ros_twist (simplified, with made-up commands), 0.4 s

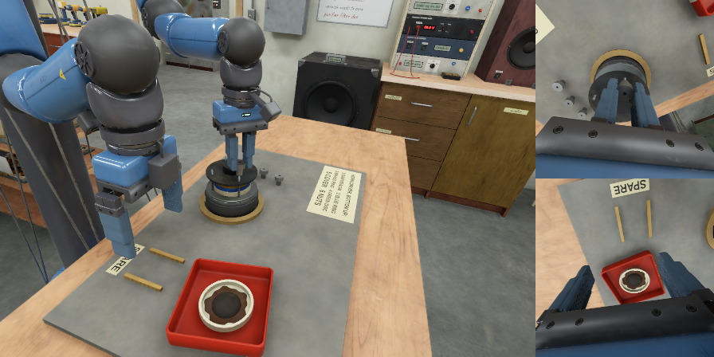R 450 -385 1005, 0 0 -100, 15 99 0, 94. L 521 -163 1002, 0 0 -100, -79 -62 0, 23. Base. Camera 655 -673 1287, -12 84 -52, 98 18 7

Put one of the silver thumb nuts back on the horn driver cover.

right_twist: {linear: {x: 0.000, y: 0.000, z: 0.000}, angular: {x: 0.00, y: 0.00, z: 0.00}}
right_gripper: {position: 0.094}
left_twist: {linear: {x: 0.001, y: -0.001, z: -0.010}, angular: {x: 0.00, y: 0.00, z: 0.00}}
left_gripper: {position: 0.000}
cmd_vel: {linear: {x: 0.000, y: 0.000}, angular: {z: 0.000}}
